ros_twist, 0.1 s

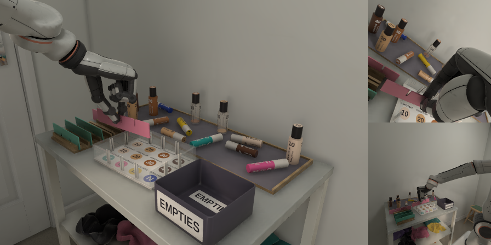R 563 149 918, 15 -4 -99, 98 -10 16, 0, tips 21 58 176, 24 75 178, 9 64 89, -14 61 79, -31 59 72. Base. Camera 115 -455 1200, 71 60 -38, 65 -76 1

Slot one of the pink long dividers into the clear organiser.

twist: {linear: {x: -0.041, y: -0.167, z: -0.012}, angular: {x: -0.03, y: -0.05, z: 0.05}}
gripper: {position: 0.001}
thumb: {thumb_x: 0.000, thumb_y: 0.000, thumb_z: 0.000}
index: {index_x: 0.000, index_y: 0.000, index_z: 0.000}
middle: {middle_x: 0.000, middle_y: 0.000, middle_z: 0.000}
ring: {ring_x: 0.000, ring_y: 0.000, ring_z: 0.000}
little: {little_x: 0.000, little_y: 0.000, little_z: 0.000}
cmd_vel: {linear: {x: 0.000, y: 0.000}, angular: {z: 0.00}}
